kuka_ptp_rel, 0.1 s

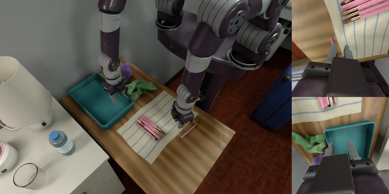R joints -2 48 9 108 0 15 -88, 435 -174 122, 0 0 -100, 100 1 0, 43. L joints -15 27 51 100 -3 1 -10, 330 117 81, 0 0 -100, -48 -88 0, 26. Torso joints 812. Base. Camera 706 275 790, -43 -42 -80, -68 73 -2

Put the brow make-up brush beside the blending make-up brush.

R: PTP_REL {A1 0.00, A2 0.84, A3 -1.17, A4 0.59, A5 0.00, A6 -0.26, A7 0.00}
L: PTP_REL {A1 1.41, A2 -1.66, A3 3.74, A4 -1.75, A5 1.22, A6 -0.11, A7 1.05}
SET_torso({t1 1.3})
